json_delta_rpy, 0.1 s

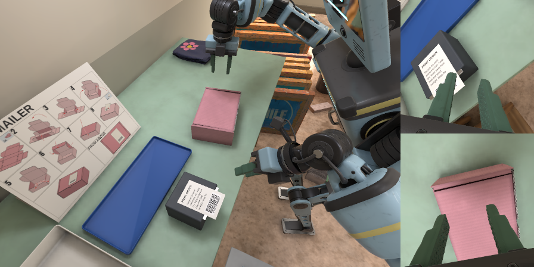R 564 -101 187, 0 0 -100, -99 11 0, 47. L 475 329 159, 63 -15 -76, -76 -32 -56, 28. Base. Camera 546 629 641, 9 -65 -75, -99 -12 -2

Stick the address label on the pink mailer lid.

{"left": {"position": {"x": 0.1, "y": 21.9, "z": -3.9}, "rotation": {"roll": 3.3, "pitch": -4.0, "yaw": -4.6}}}
